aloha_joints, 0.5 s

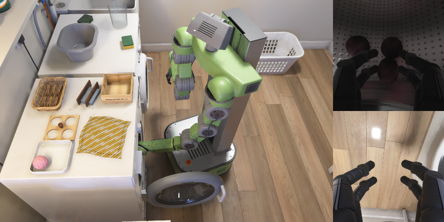R joints 104 -30 40 95 134 128 40, 9 -482 421, -1 -3 -100, 99 -17 0, 50, tips 18 -33 146, 18 33 147, -18 33 147, -18 -33 146. L joints -24 8 9 55 5 -40 108, 574 -9 290, 57 -20 -79, -33 -94 0, 39, tips 18 27 147, 18 -28 147, -18 -28 146, -18 28 146. Torso joints 352. Base. Camera 585 845 1914, -22 -57 -79, -93 36 0
[-0.419, 0.134, 0.153, 0.963, 0.092, -0.695, 1.886, 0.31, 0.018, 0.027, 0.147, 0.018, -0.028, 0.147, -0.018, -0.028, 0.146, -0.018, 0.028, 0.146, 1.819, -0.522, 0.690, 1.650, 2.345, 2.238, 0.695, 0.40, 0.018, -0.033, 0.146, 0.018, 0.033, 0.147, -0.018, 0.033, 0.147, -0.018, -0.033, 0.146, 0.352, 0.000, 0.000, 0.000]

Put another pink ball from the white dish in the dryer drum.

[-0.421, 0.187, 0.109, 0.887, 0.052, -0.616, 1.887, 0.31, 0.018, 0.028, 0.147, 0.018, -0.028, 0.147, -0.018, -0.019, 0.145, -0.018, 0.019, 0.144, 1.819, -0.522, 0.690, 1.650, 2.345, 2.238, 0.695, 0.40, 0.018, -0.034, 0.146, 0.018, 0.033, 0.147, -0.018, 0.033, 0.147, -0.018, -0.034, 0.147, 0.352, 0.000, 0.000, 0.000]
